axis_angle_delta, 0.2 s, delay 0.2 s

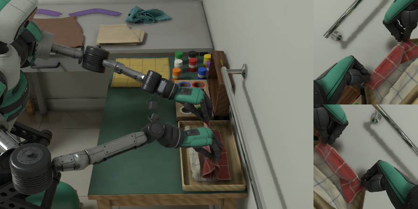R 770 -218 91, 50 -1 -86, 84 26 48, 0, tips 16 39 125, 22 50 126, 4 47 125, -12 47 121, -27 49 110. L 765 -39 93, 50 -1 -86, -83 26 -49, 0, tips 14 -40 126, 19 -52 126, 4 -50 126, -13 -47 121, -28 -49 109. Base. Camera 614 -1098 898, -1 82 -58, 100 0 -2

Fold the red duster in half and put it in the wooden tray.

right position: -0.2 0.1 -0.2; rotation: -0.03 0.55 0.83 0.1; thumb: 0.2 2.5 -1.1; index: -0.2 -1.3 -0.5; middle: 0.1 -0.6 -0.3; ring: 0.0 0.1 0.0; little: 0.0 0.0 0.0
left position: -0.1 0.1 -0.2; rotation: 0.48 0.85 0.22 0.1; thumb: 0.4 -2.9 -1.1; index: 0.0 1.7 -0.7; middle: 0.1 0.9 -0.5; ring: 0.0 0.0 0.0; little: 0.0 -0.1 0.0
base: 0.0 0.0 0.0
